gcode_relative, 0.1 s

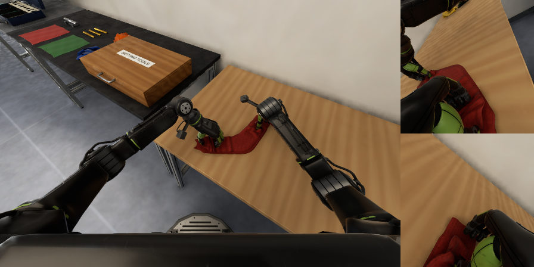R 560 -296 823, 3 -2 -100, 77 -64 3, 46, tips 15 16 124, 21 77 125, 4 78 125, -13 77 122, -27 80 109. L 446 -42 822, -1 -2 -100, 14 99 -3, 46, tips 15 -17 124, 21 -77 125, 4 -78 125, -13 -77 122, -27 -80 109. Base. Head 0 54. Camera 96 -1 1388, 58 0 -81, 0 -100 0

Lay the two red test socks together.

T1 G91 G1 X0.7 Y-1.0 Z-0.2 A0.0 B0.0 C0.0 S52.7
T1 M100 (thumb) 0.0 -2.2 0.0
T1 M100 (middle) 0.0 1.0 0.0
T1 M100 (ring) 0.0 1.1 0.0
T1 M100 (little) 0.0 0.9 0.0
T2 G91 G1 X0.5 Y1.0 Z0.2 A0.0 B0.0 C0.0 S52.2
T2 M100 (thumb) 0.0 1.3 0.0
T2 M100 (index) 0.0 -1.6 0.0
T2 M100 (middle) 0.0 -0.9 0.0
T2 M100 (ring) 0.0 -1.2 0.0
T2 M100 (little) 0.0 -1.2 0.0
